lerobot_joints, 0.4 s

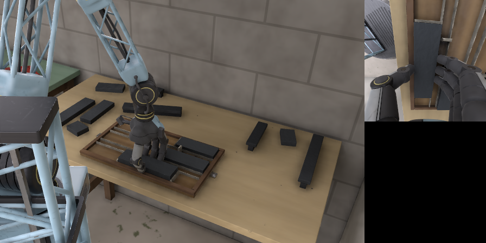R joints 13 20 -33 143 35 21 -49, 356 -270 47, 4 -2 -100, 89 -46 5, 49, tips 0 -38 175, 30 35 178, 0 35 178, -30 34 178. Torso joints 438. Base. Camera -620 -352 836, 84 -3 -54, -2 -100 2
{"j1.pos": 12.9, "j2.pos": 20.2, "j3.pos": -33.1, "j4.pos": 142.7, "j5.pos": 34.8, "j6.pos": 21.1, "j7.pos": -49.4, "grip.pos": 32, "thumb_x.pos": 0.0, "thumb_y.pos": -37.6, "thumb_z.pos": 175.4, "index_x.pos": 30.3, "index_y.pos": 35.2, "index_z.pos": 177.7, "middle_x.pos": 0.0, "middle_y.pos": 34.8, "middle_z.pos": 177.8, "ring_x.pos": -30.3, "ring_y.pos": 34.3, "ring_z.pos": 177.8, "t1.pos": 438.0, "forward.pos": 0.0, "left.pos": 0.0, "turn_left.pos": 0.0}

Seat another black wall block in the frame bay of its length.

{"j1.pos": 17.8, "j2.pos": 19.2, "j3.pos": -27.6, "j4.pos": 142.7, "j5.pos": 29.6, "j6.pos": 20.1, "j7.pos": -44.4, "grip.pos": 32, "thumb_x.pos": 0.0, "thumb_y.pos": -38.6, "thumb_z.pos": 175.4, "index_x.pos": 30.3, "index_y.pos": 35.8, "index_z.pos": 178.2, "middle_x.pos": 0.0, "middle_y.pos": 35.3, "middle_z.pos": 178.3, "ring_x.pos": -30.3, "ring_y.pos": 34.9, "ring_z.pos": 178.3, "t1.pos": 438.2, "forward.pos": 0.0, "left.pos": 0.0, "turn_left.pos": 0.0}
